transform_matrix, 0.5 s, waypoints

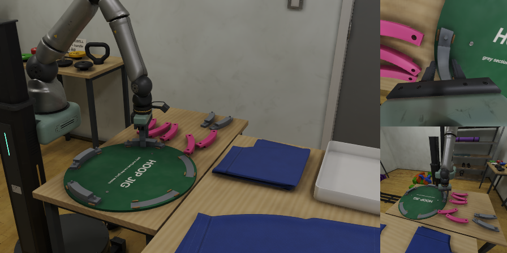R 100 -404 17, 0 0 -100, -95 -31 0, 40. Camera -1066 -1135 685, 83 38 -41, 42 -91 0
matrix: 0.312 -0.950 0.002 0.100 -0.950 -0.312 0.004 -0.404 -0.003 -0.003 -1.000 0.017; gripper: 0.040

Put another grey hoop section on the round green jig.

matrix: 0.386 -0.922 0.002 0.119 -0.922 -0.386 0.002 -0.411 -0.001 -0.003 -1.000 0.064
